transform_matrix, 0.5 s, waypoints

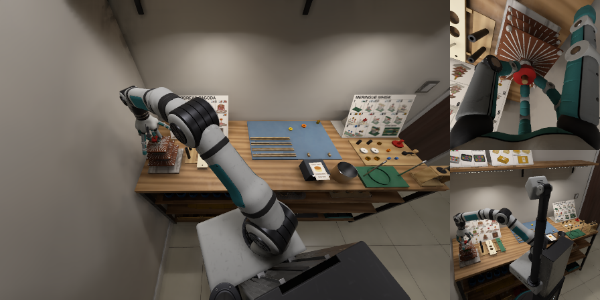R 663 324 1091, 4 0 -100, 76 65 3, 34, tips 0 -25 146, 100 -33 140, 15 20 146, -15 20 146, -94 -30 144. Base. Camera 14 163 1685, 58 -22 -78, -35 -94 0
matrix: -0.648 0.761 0.037 0.663 0.762 0.648 0.005 0.324 -0.020 0.031 -0.999 1.091; gripper: 0.034; thumb: 0.000 -0.025 0.146; index: 0.100 -0.033 0.140; middle: 0.015 0.020 0.146; ring: -0.015 0.020 0.146; little: -0.094 -0.030 0.144
base: 0.000 0.000 0.000

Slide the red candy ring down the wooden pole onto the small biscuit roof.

matrix: -0.648 0.761 0.038 0.663 0.762 0.648 0.005 0.324 -0.020 0.032 -0.999 1.078; gripper: 0.019; thumb: 0.000 -0.013 0.140; middle: 0.010 0.012 0.142; ring: -0.008 0.009 0.140
